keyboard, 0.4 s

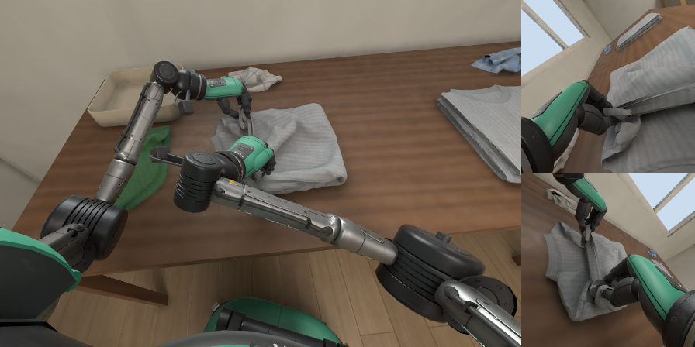R -37 390 299, 12 96 24, 44 -27 86, 1, tips 14 34 124, 20 51 126, 2 50 126, -12 47 121, -28 48 109. L -60 390 491, 34 93 14, -87 37 -33, 1, tips 14 -32 124, 20 -49 125, 2 -48 126, -12 -47 122, -28 -49 110. Base. Head 15 45. Camera 1250, -3 81 59, 100 4 0

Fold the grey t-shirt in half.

R> x1 L> x1
